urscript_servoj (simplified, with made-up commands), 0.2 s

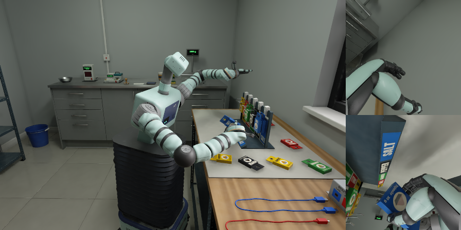R joints 75 41 -52 92 -62 68 -55, 490 74 107, -6 96 29, -54 21 -82, 51, tips 13 7 104, 18 70 105, 3 71 105. L joints 147 111 -114 125 67 -126 -130, 501 520 359, 90 42 10, 39 -90 18, 66, tips 13 0 104, 18 -78 105, 4 -78 105. Torso joints 142. Base. Camera 650 -1030 538, -41 85 -33, 90 43 0
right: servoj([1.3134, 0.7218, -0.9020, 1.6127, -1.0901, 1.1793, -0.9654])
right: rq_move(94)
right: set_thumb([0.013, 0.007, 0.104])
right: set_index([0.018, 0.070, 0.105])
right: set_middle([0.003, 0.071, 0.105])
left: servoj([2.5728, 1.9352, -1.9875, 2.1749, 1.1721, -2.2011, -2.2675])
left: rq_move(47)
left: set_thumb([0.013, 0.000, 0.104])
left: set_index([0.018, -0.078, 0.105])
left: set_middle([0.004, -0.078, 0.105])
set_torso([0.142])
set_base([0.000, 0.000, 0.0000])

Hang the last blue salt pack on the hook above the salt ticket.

right: servoj([1.2471, 0.7163, -0.8622, 1.6479, -1.0407, 1.0694, -0.8458])
right: rq_move(141)
right: set_thumb([0.014, 0.020, 0.103])
right: set_index([0.018, 0.061, 0.105])
right: set_middle([0.003, 0.066, 0.104])
left: rq_move(46)
left: set_index([0.018, -0.077, 0.105])
set_base([0.000, 0.000, 0.0004])
